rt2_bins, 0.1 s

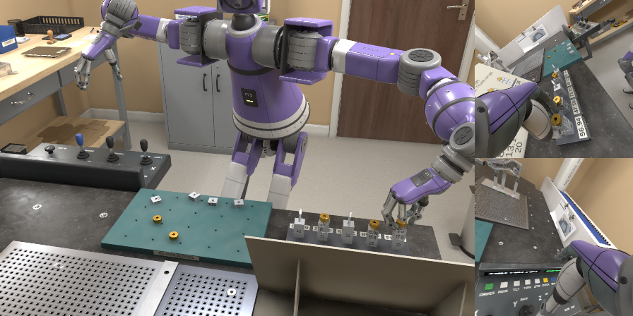R 350 -332 273, 0 0 -100, 95 -30 0, 96, tips 15 -12 123, 21 106 124, 4 106 125, -13 107 122. L 373 566 100, -1 0 -100, -56 83 1, 27, tips 15 -27 125, 24 -69 126, 6 -68 125, -10 -42 59. Camera 1225 640 695, -76 -44 -48, -50 87 -1

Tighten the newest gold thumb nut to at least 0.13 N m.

0 128 128 128 128 128 128 0 128 128 128 128 128 128 128 128 128 128 128 128 128 128 128 128 128 167 181 128 128 128 128 128 128 128 128 128 128 128 130
